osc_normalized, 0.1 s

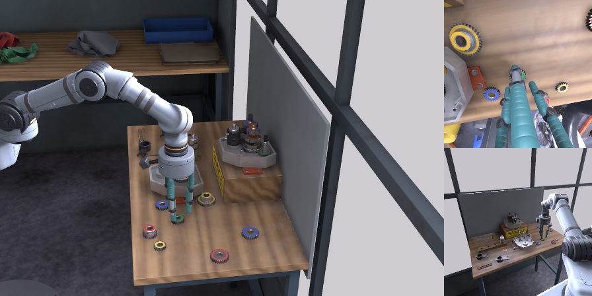R 629 -275 39, 0 0 -100, 55 -84 0, 48. Base. Camera 519 -1633 1020, 15 86 -49, 99 -16 2

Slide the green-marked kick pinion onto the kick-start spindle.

[0.002, 0.001, -0.013, 0.000, 0.000, 0.000, 0.25, 0.000, 0.000, 0.000]
